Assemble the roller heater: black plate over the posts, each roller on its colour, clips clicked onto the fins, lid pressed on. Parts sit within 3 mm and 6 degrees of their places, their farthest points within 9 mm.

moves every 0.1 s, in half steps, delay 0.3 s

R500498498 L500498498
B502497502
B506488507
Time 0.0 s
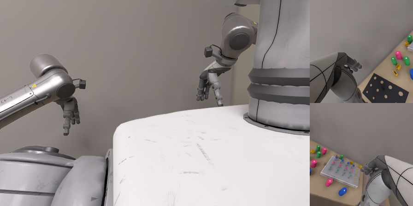C512 R547533401500600500477500597104t509490633i525612635m507613635r489613631e637504383 L421554400500600500523500403104t509510633i525388635m506387635r489387631e380546313

B512475515
B519462522
B524452527
B528446531
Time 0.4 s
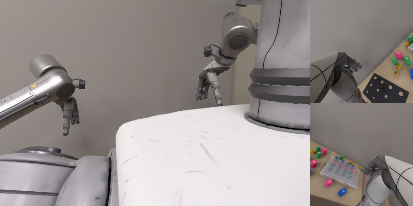C512 R547532403501600500476500597104t509490633i525612635m507613635r489613631e638504385 L421554401501600500524500403104t509510633i525388635m506387635r489387631e381546314

R502500499 L502498499 B530442534
B530442534
B529444533
B526450530
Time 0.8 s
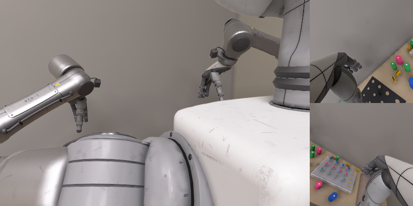C512 R555533419500600500468500595104t509490633i525612635m507613635r489613631e645504406 L429554407500600500532500405104t509510633i525388635m506387635r489387631e394546316

B522457525
B516467518
B510480511
hold
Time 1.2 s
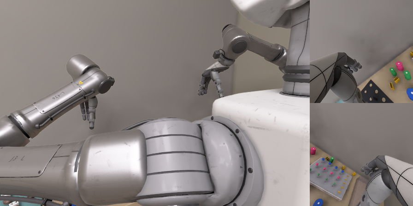C512 R560533437500600500459500591104t509490633i525612635m507613635r489613631e651504433 L436554414500600500541500409104t509510633i525388635m506387635r489387631e409546320

hold
hold
hold
hold
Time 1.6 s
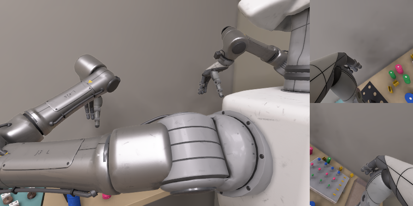C512 R562533443500600500457500590104t509490633i525612635m507613635r489613631e653504444 L439554416500600500543500410104t509510633i525388635m506387635r489387631e416546322

hold
hold
hold
hold
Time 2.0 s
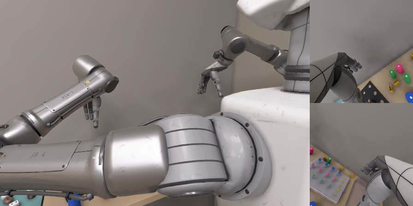C512 R561533443500600500457500590104t509490633i525612635m507613635r489613631e653504444 L438554416500600500543500410104t509510633i525388635m506387635r489387631e415546322

R501494498 L501494498
R503486499e499490502 L503486499e500490504
R503474499e499476502 L503474499e500476504
R503462499e499464502 L503462499e501464503
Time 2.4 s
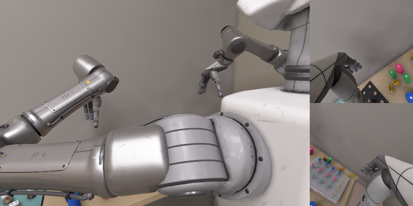C512 R561533443500600500457500590104t509490633i525612635m507613635r489613631e653504444 L438554416500600500543500410104t509510633i525388635m506387635r489387631e416546322

R502454496e497458501 L502452496e500456504
R502444496e496454500 L501442498e501452507
R501444498e496454500 L501444498e501452507
R503452499e497458501 L503452499e500458504
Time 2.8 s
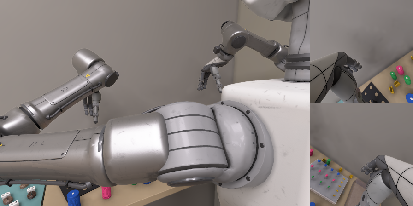C512 R561527443500600500457500590104t509490633i525612635m507613635r489613631e653499444 L438548416500600500543500410104t509510633i525388635m506387635r489387631e416542322

R503458499e499460502 L503458499e501460503
R503454499e499458502 L503452499e500456504
R501454498e497456501 L501454498e501456503
R502454496e497458501 L502454496e501458503
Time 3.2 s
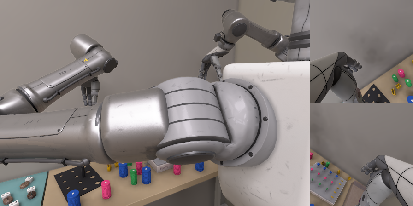C512 R561517443500600500457500590104t509490633i525612635m507613635r489613631e653490444 L438538416500600500543500410104t509510633i525388635m506387635r489387631e415532322

R502458496e497460501 L502458496e501460503
R501456498e499460502 L503454499e500460504
R503456499e499460502 L503454499e500458504
R503456499e499460502 L503454499e500458504
